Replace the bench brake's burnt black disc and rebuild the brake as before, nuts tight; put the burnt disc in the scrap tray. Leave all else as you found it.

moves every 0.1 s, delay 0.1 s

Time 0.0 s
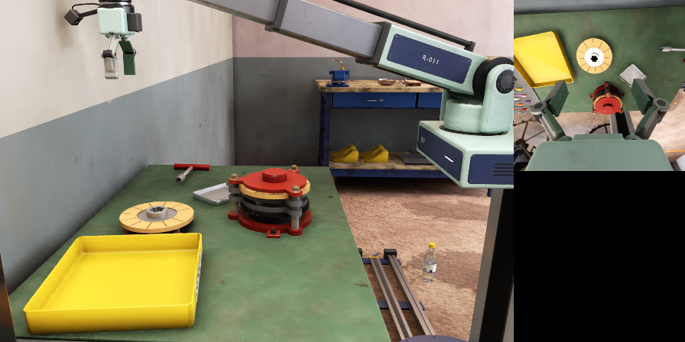C516 R429518490500600500507500600096e452469495

hold
B500495500
B500484500
B500468500
B500453500
B500444500
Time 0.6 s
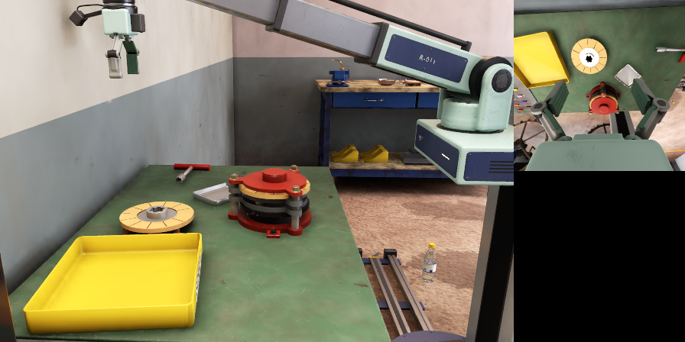C516 R429519498500600500507500600096e453469500

B500442500
B500445501
B500454501
B500468500
B500485500
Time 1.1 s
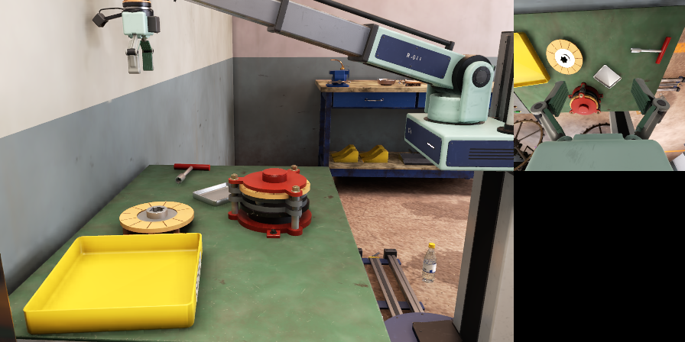C516 R431518525500600500507500600096e455469528

hold
hold
hold
hold
hold
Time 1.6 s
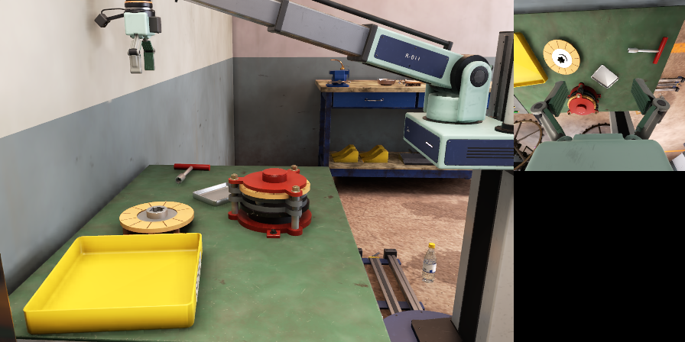C516 R431518527500600500507500600096e455469532

hold
R507504496500508500500
R515508492500517500500
R528516484500531500500
R539522479500543500500
R548527474500553500500
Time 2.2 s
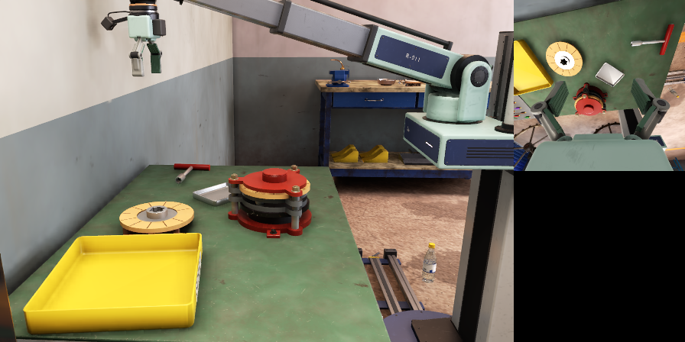C516 R437522523500600500529500596096e462473528

R552529471500559500460
R554530470500562500460
R554531469500563500460
R555532470500563500460
R555531469500562500464
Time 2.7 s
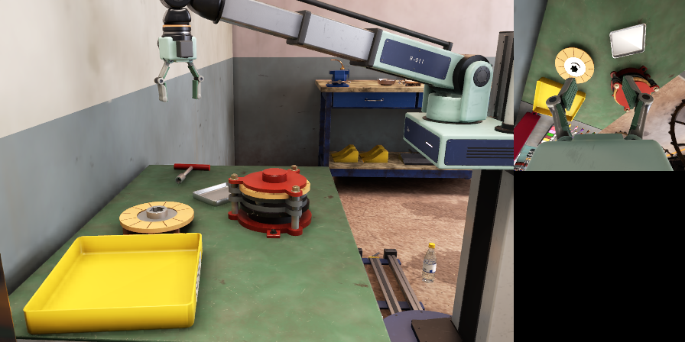C516 R457533513500600500588500547060e480482520

R552529471499560500500
R547527474499555500500
R537521480499544500500
R527515486500531500500
R515508492500517500500
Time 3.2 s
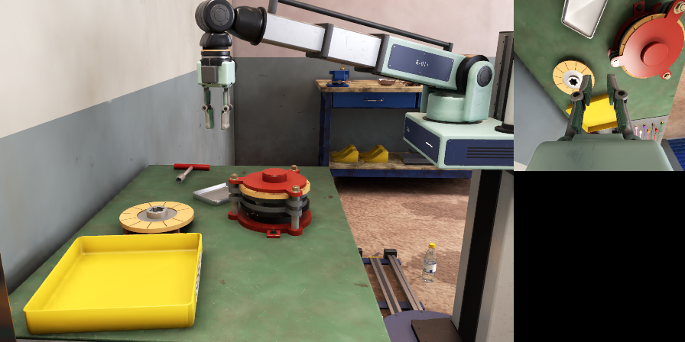C516 R479545501500600500594500466024e501493511

R506504496500508499500
hold
hold
hold
R503509498500501500500
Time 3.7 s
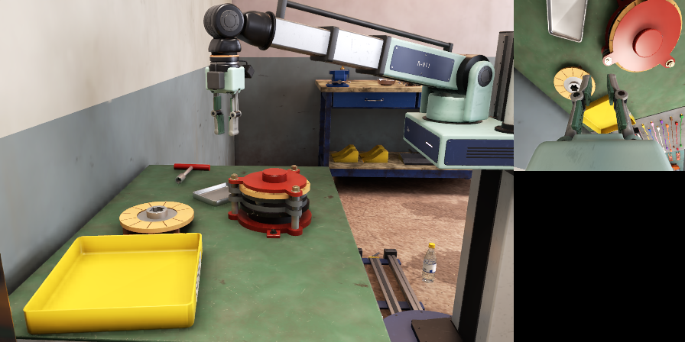C516 R482548499500600500587500451024e504495509

R505519496500503500500
R509533493500505500500
R510540491500507500500
R510539491500506501500
R508531493500505501500
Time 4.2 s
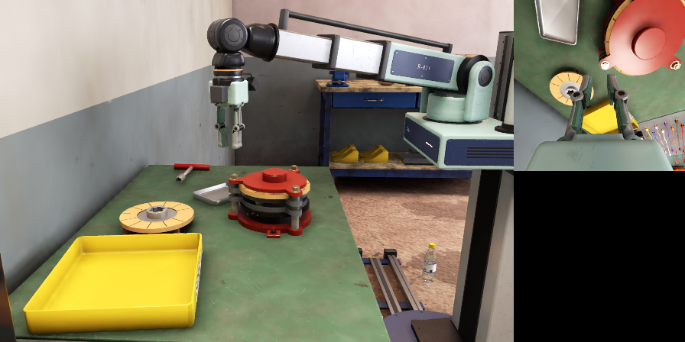C516 R485557497500600500585500447024e507503507

R505519496
hold
hold
hold
hold
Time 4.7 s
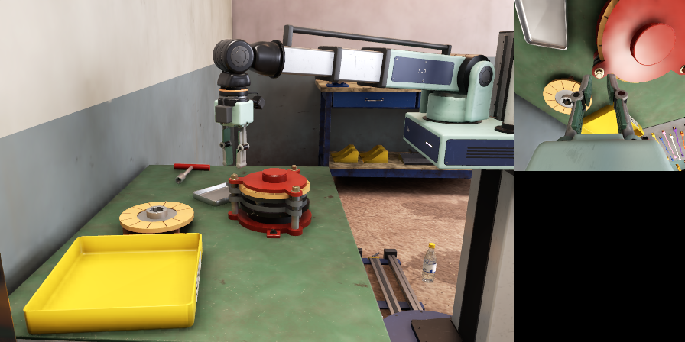C516 R487565495500600500582501443024e509510506

R500505499
R500511499500499499500
R500514499
R499514499500499500500
R499512500
R500510500
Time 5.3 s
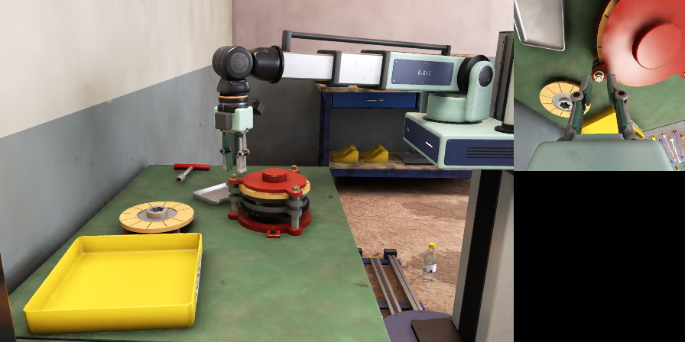C516 R487569494500600500583500444024e509514506

R500507500
hold
hold
R500500500500500500476
hold
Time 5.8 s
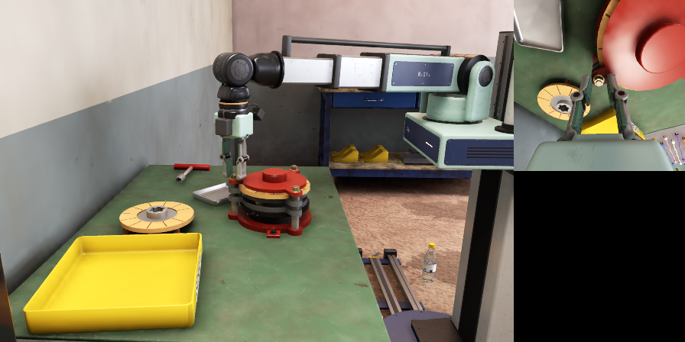C516 R487572494500600500583500444024e509516506

hold
hold
hold
hold
R501500500500477500500
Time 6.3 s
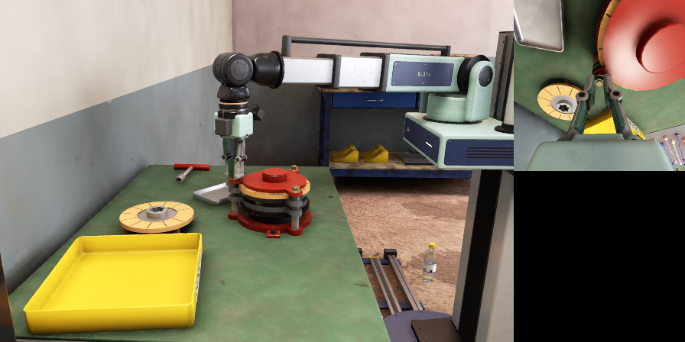C516 R487572494500600500583500444012e509516506

R501500500500453500500
R501500500500435500500
R501500500500430499500
R501500500500429499500
R501500500500429499500
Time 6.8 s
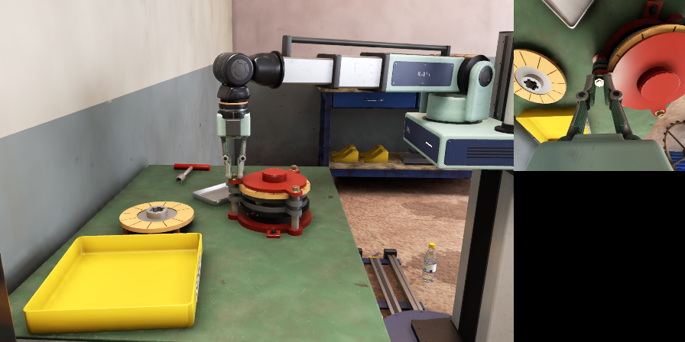C516 R487572494499600500597500524012e509516506

R501500500500429499500
R501500500500429500500
R501500499500429500500
R501500499500429500500
R501500499500429500500
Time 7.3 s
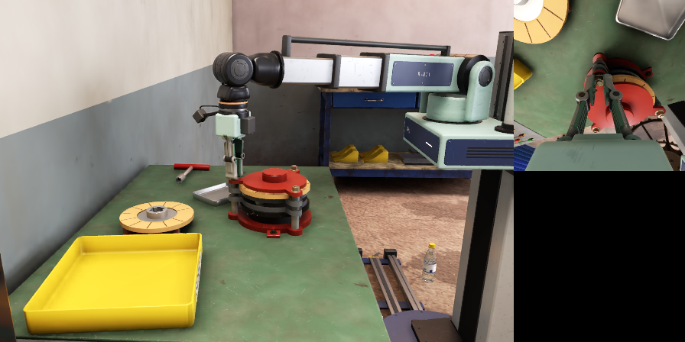C516 R487572494500600500538500592012e509516506

R501500500501429500500
R501500500501430500500
R501500500501430500500
R501499500500429500500
R501499500500429500500
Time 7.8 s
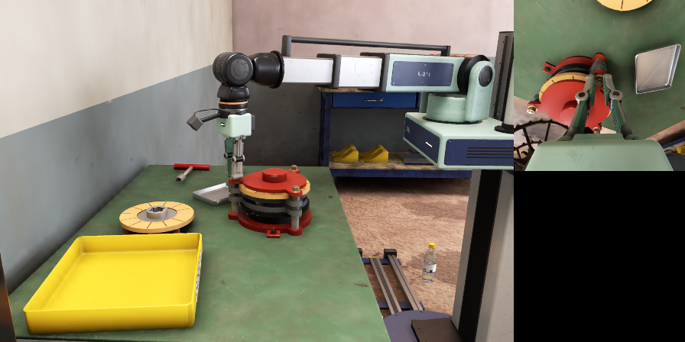C516 R487572494500600500440500580012e509516506

R501499499500429500500
R501499499500429500500
R501499499500429500500
R501499500500429500500
R501500500500430500500
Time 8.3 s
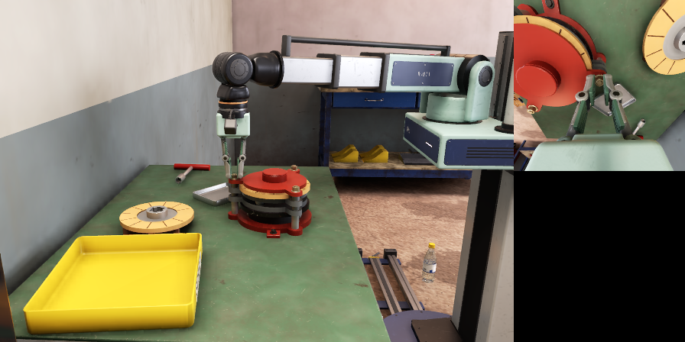C516 R487572494500600500401500487012e509516506

R501500500500430500500
R501500500500429500500
R501500499500429500500
R501500499500429500500
R501500500500432500500
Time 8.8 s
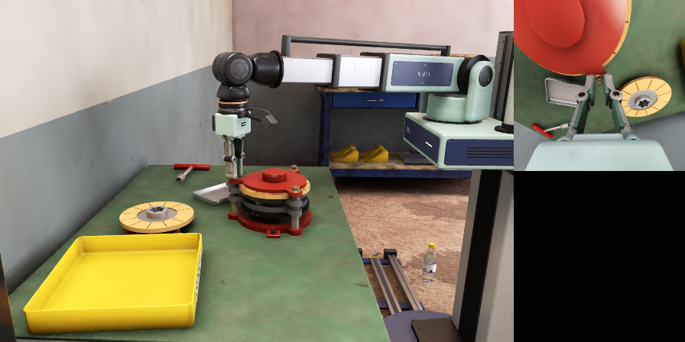C516 R487572494500600500470500404012e509516506

R501500500500442500500
R501500500500457500500
R501500500500475500500
hold
hold
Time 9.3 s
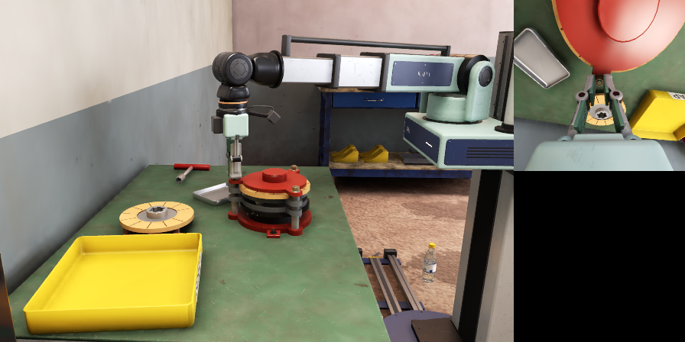C516 R487572494500600500528500404012e509516506

R501500499500499500500
hold
hold
R501500500500500500511
hold
hold
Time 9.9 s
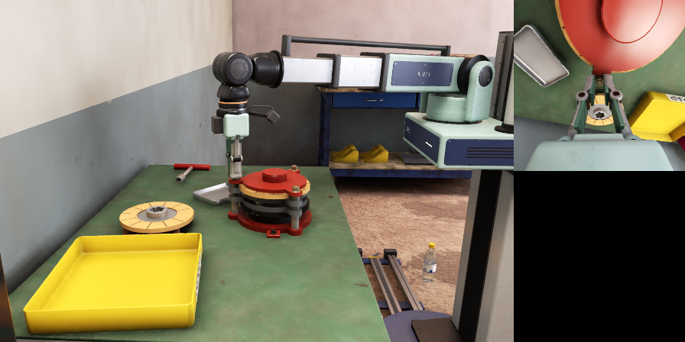C516 R487572494500600500530500405012e509516506

hold
R499500500500505500500
R499500500500524500500
R499500500500546500500
R500500500500562500500
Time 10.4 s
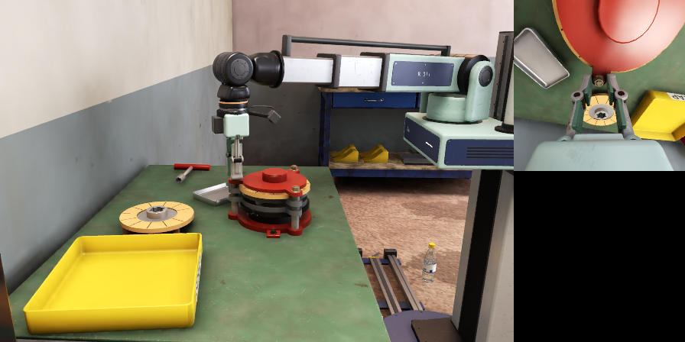C516 R487572494500600500523500403024e509516506

R500500500500569500500
R500500500500570500500
R500500500500571500500
R500500500500570500500
R500500500500571500500
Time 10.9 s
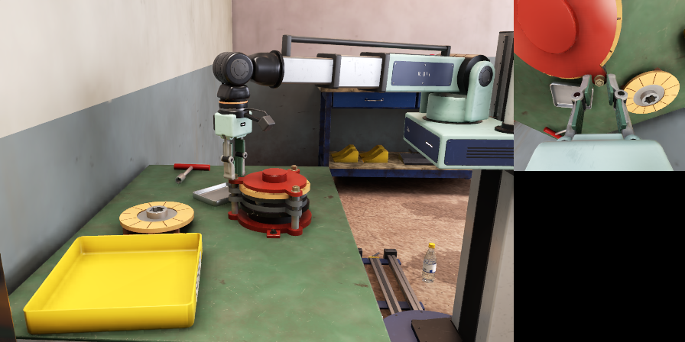C516 R487572494500600500433500426024e509516506

R500500500500571500500
R500500500500571500500
R500500500500570500500
R500500500500570500500
R500500500500570499500
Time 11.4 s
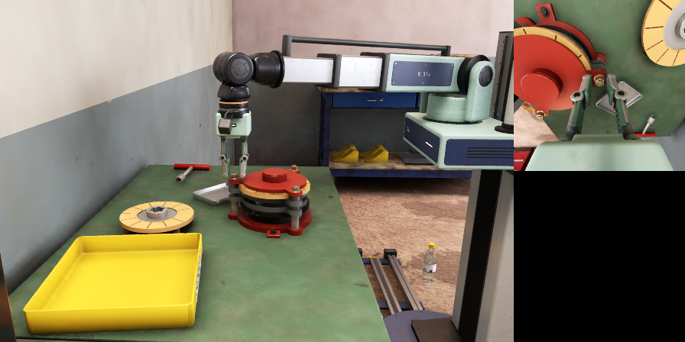C516 R487572494500600500402500521024e509516506

R500500500500571499500
R500500500500571500500
R500500500500571500500
R500500500500570500500
R500500500500570500500
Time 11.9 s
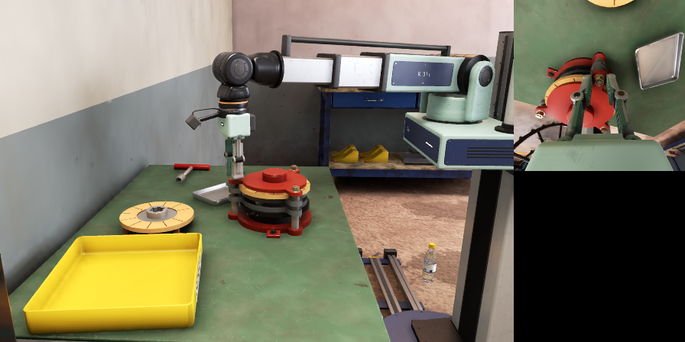C516 R487572494500600500469500595024e509516506

R500500500500571500500
R500500500500571500500
R500500500500571500500
R500500500500570500500
R500500500500570500500
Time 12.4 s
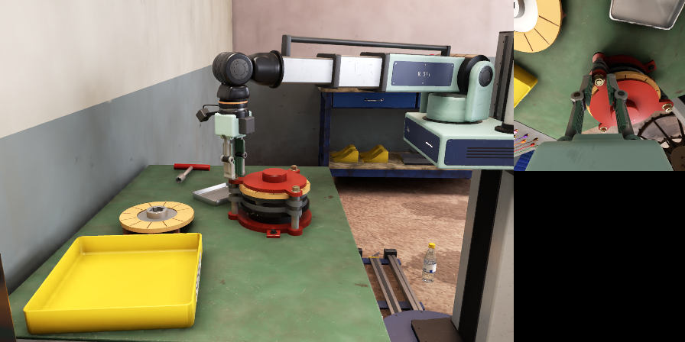C516 R487572494500600500574500567024e509516506

R500500500500571500500
R500500500500571500500
R500500500500571500500
R500500500500570500500
R500500500500567500500
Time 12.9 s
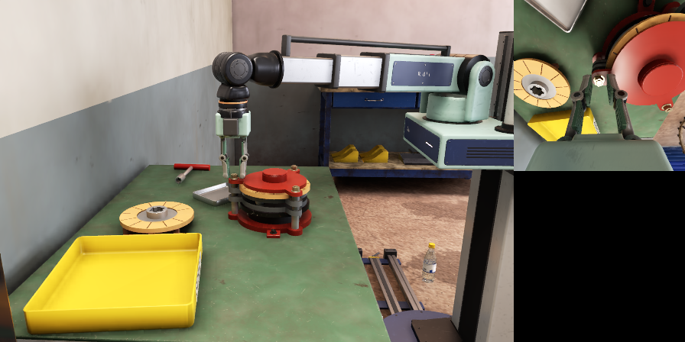C516 R487572494500600500598500480024e509516506

R500500500500553500500
R500500500500535500500
R500500500500517500500
hold
hold
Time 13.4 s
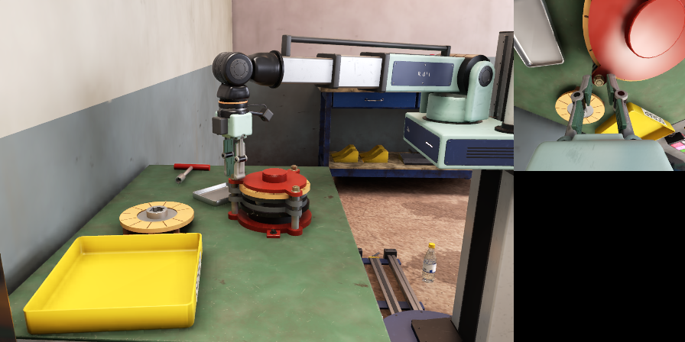C516 R487572494500600500562500421024e509516506

R500500500500500500476
hold
hold
hold
hold
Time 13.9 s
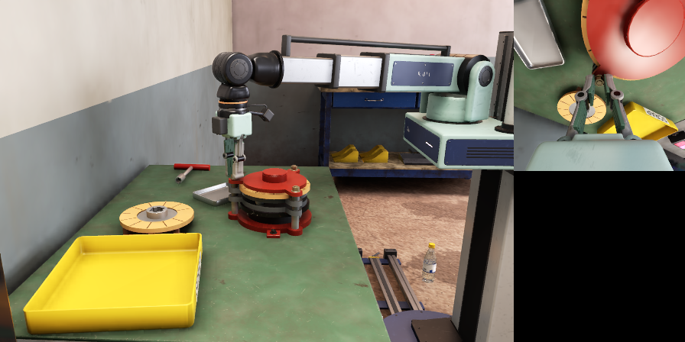C516 R487572495500600500561500420014e509516506

hold
R500500499500496500500
R500500499500477500500
R500500499500455500500
R500499499500438500500
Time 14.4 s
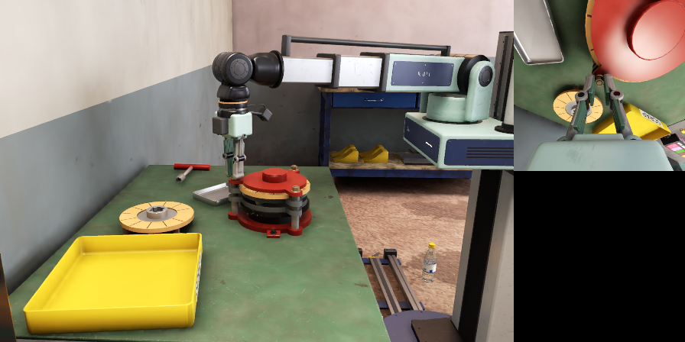C516 R487572495500600500571500429014e509516506

R500499499500431500500
R500499499500429500500
R501499499500429500500
R501499499500429500500
R501499499500429500500
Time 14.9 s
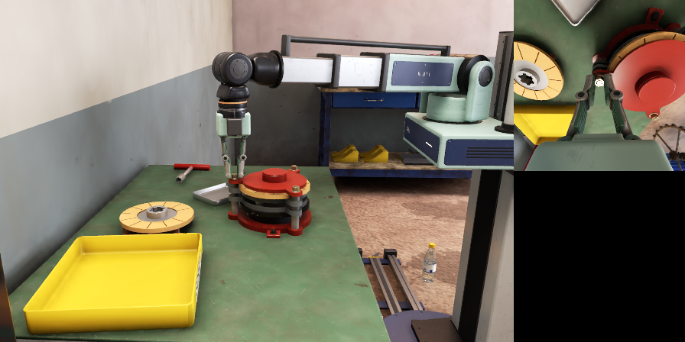C516 R487571495500600500598500522014e509516506

R501499499500429500500
R501499499500429500500
R501499499500430500500
R501499499500430500500
R501499500500429500500
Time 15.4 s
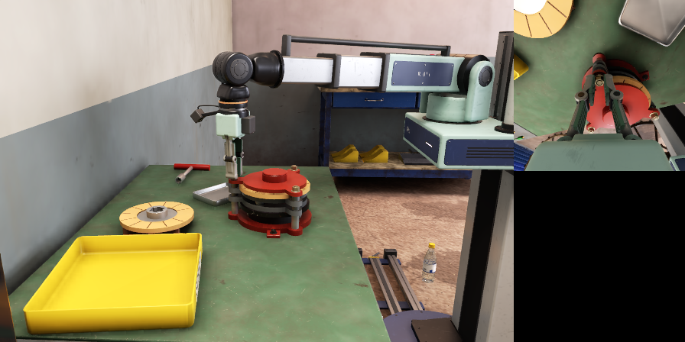C516 R486571494500600500521500598014e509516505

R501499500500429499500
R501499500500429499500
R501499500500429499500
R501499500500429500500
R501499500500429500500
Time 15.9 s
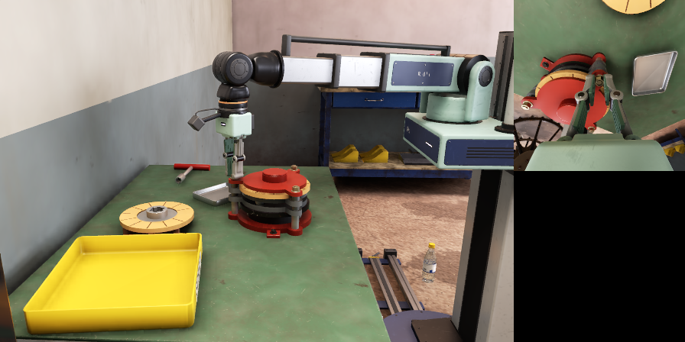C516 R486571494500600500433500574014e509516506

R501499500500430500500
R501499500500430500500
R501499500500430500500
R501500500500429500500
R501500500500429500500
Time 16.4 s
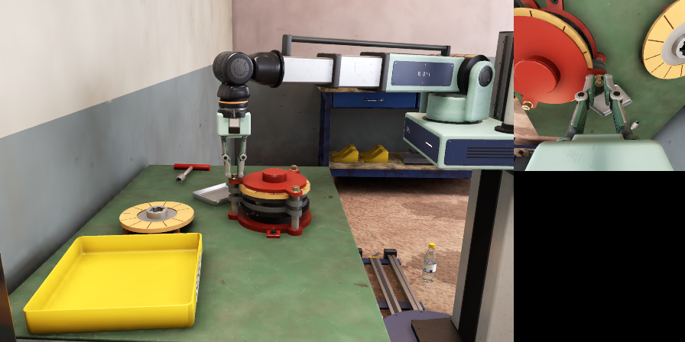C516 R487571494500600500402500480014e509516506

R501500500500429500500
R500500500500429500500
R500500500500429500500
R500500500500429500500
R500500500500433500500
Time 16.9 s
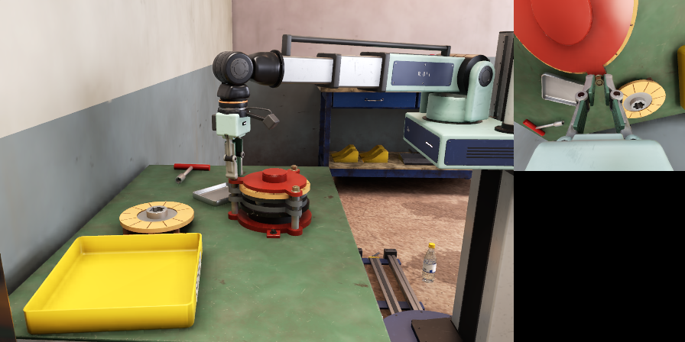C516 R487571494500600500469500405014e509516506

R500500500500448500500
R500500500500466500500
R500500499500483500500
hold
hold
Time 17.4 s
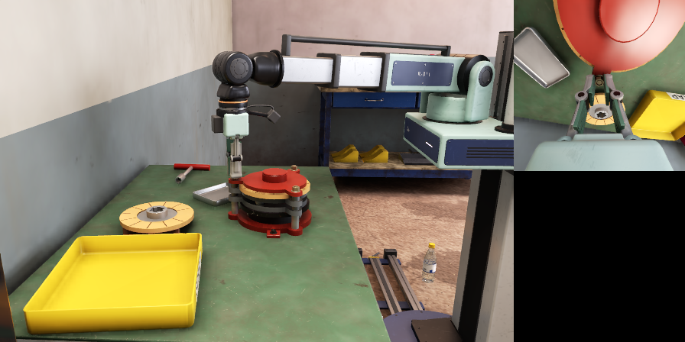C516 R487571495500600500529500404014e509516506

hold
R500500500500500500510
hold
hold
hold
R500500500500504500500
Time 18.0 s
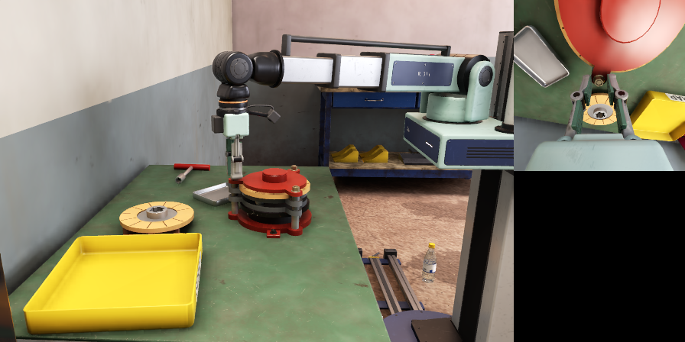C516 R487571494500600500529500404024e509516506

R500500500500523500500
R500500500500545500500
R500500500500562500500
R500500500500569500500
R500500500500570500500
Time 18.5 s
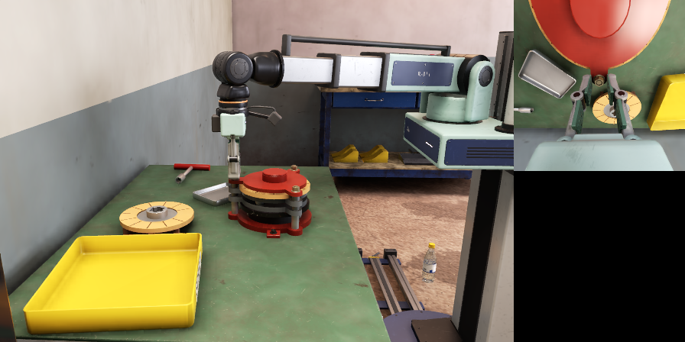C516 R487571494500600500489500401024e509516506

R500500500500570500500
R500500500500570500500
R500500500500571500500
R500500500500571500500
R500500500500571499500
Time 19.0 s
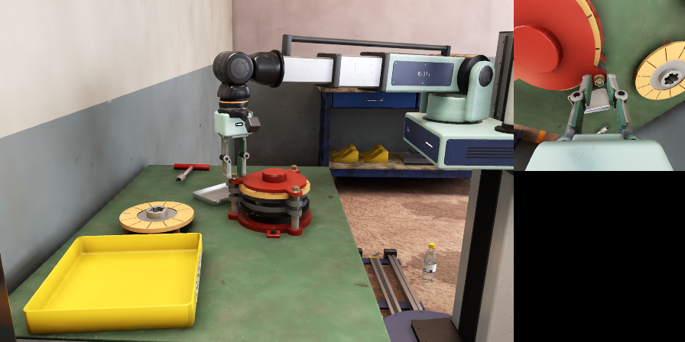C516 R487571494500600500405500469024e509516506

R500500500500571499500
R500500500500571500500
R500500500500570500500
R500500500500570500500
R500500500500570500500
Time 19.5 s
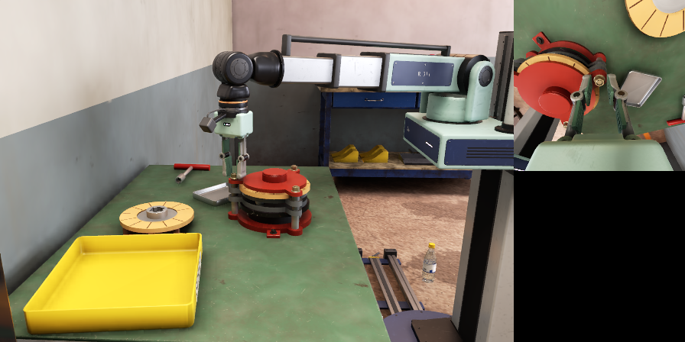C516 R487571494500600500426500567024e509516506

R500500500500571500500
R501500500500571500500
R500500500500571500500
R500500500500570500500
R500500500500570500500
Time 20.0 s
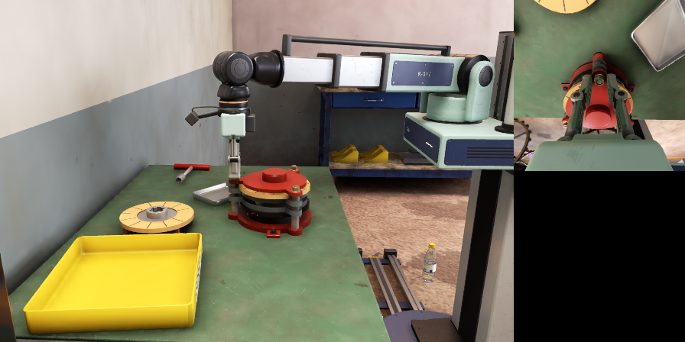C516 R487571494500600500510500599024e509516506

R500500500500571500500
R500500500500571500500
R500500500500571500500
R500500500500570500500
R500500500500570500500
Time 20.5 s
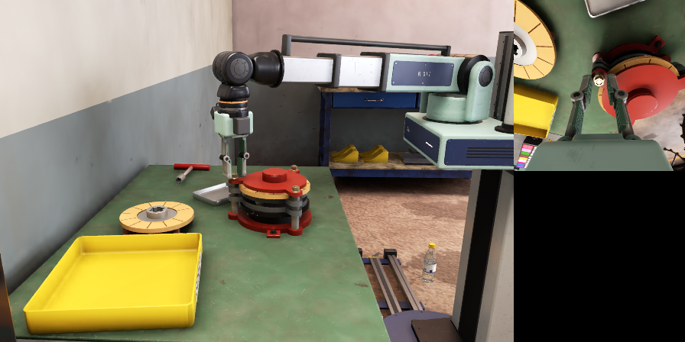C516 R487571494500600500591500541024e509516506

R500500500500571500500
R500500500500571500500
R500500500500568500500
R500500500500552500500
R500500500500534500500
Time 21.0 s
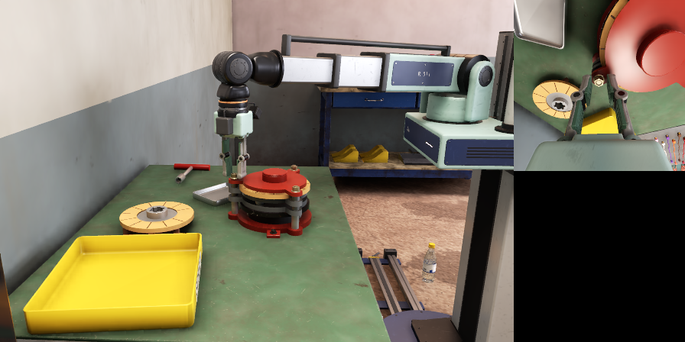C516 R487571494500600500582500443024e509516506

R500500500500517500500
hold
hold
R500500500500500500476
hold
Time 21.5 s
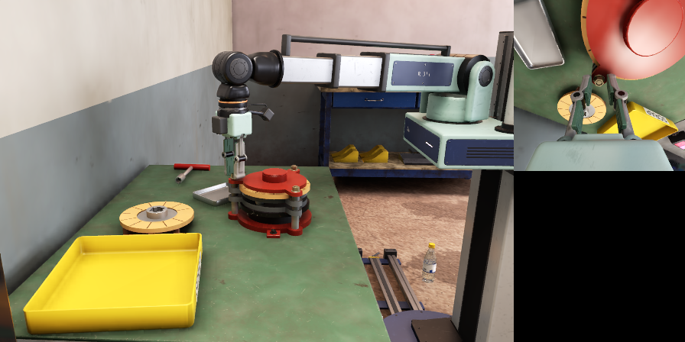C516 R487571494500600500560500420024e509516506

hold
hold
R500500499500496500500
R500499499500477500500
R500499499500455500500
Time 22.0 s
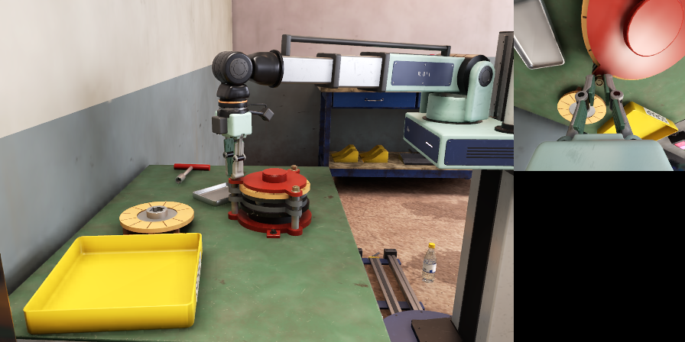C516 R487571495500600500561500421014e509516506

R500499499500438500500
R500499499500431500500
R500499499500429500500
R501499499499429500500
R501499499499429500500
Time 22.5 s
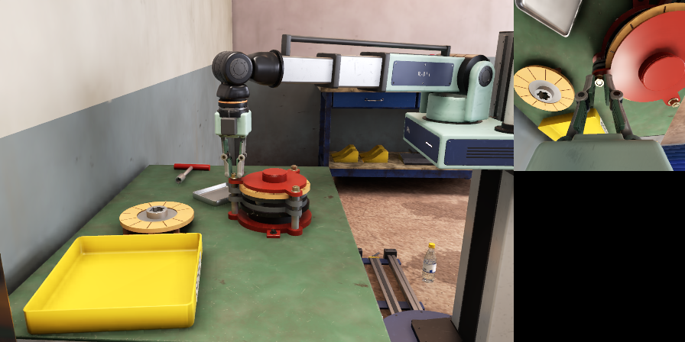C516 R487571495500600501600500490014e509516505

R501499499499429500500
R501499499500428500500
R501499499500429500500
R501499499500429500500
R501499499500429500500
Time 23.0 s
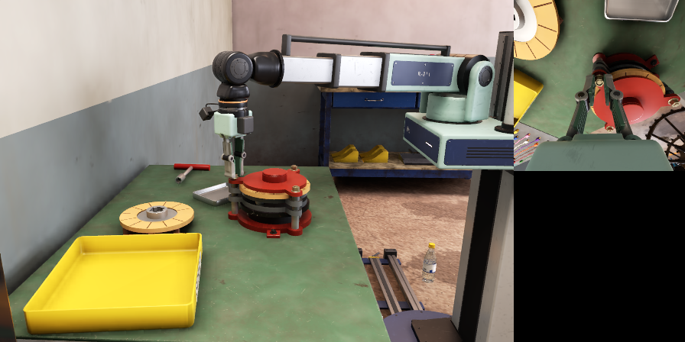C516 R486571495500600500558500581014e509516506

R501499499500429500500
R501499499500429500500
R501499500500429499500
R501499500500428499500
R501499500500428500500
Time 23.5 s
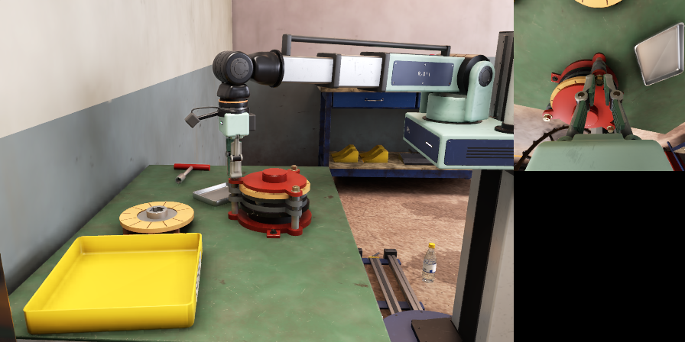C516 R486571494500600500460500591014e509516506

R501499500500429500500
R501499500500430500500
R501499500500430500500
R501499500500429500500
R501499500500429500500
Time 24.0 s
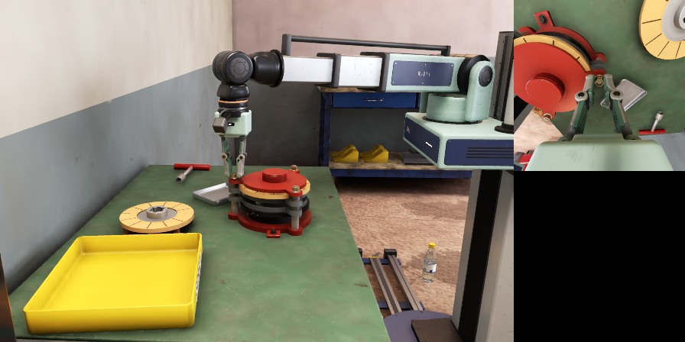C516 R487571494500600500401500511014e509516506

R501499500500429500500
R501499500500430500500
R500499500500430500500
R500499500500429500500
R500499500500429500500
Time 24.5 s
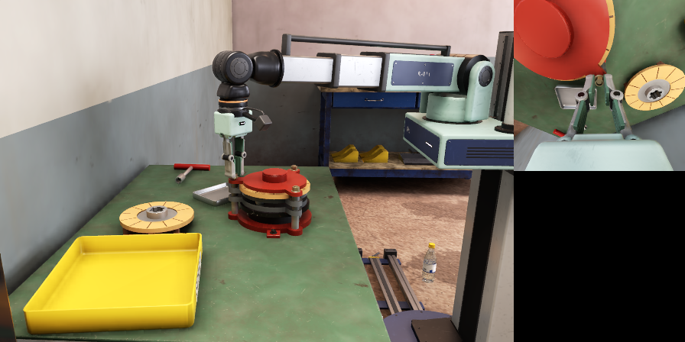C516 R487571494500600500441500420014e509515506

R500499500500432500500
R500499500500447500500
R500498500500465500500
R500497500500483500500
R500496499
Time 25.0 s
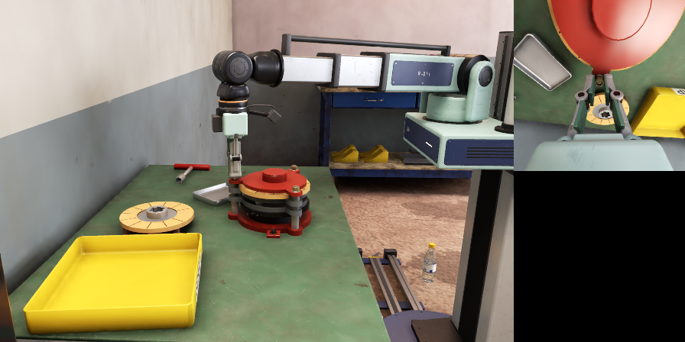C516 R487571495500600500524500403014e509515506

hold
hold
R500500500
hold
hold
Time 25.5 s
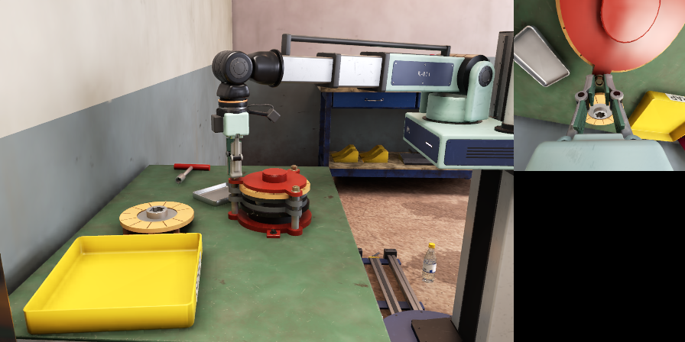C516 R487571495500600500530500405014e509515506

hold
R501500500500500500510
hold
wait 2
R500500500500502500500
R499498500500519500500
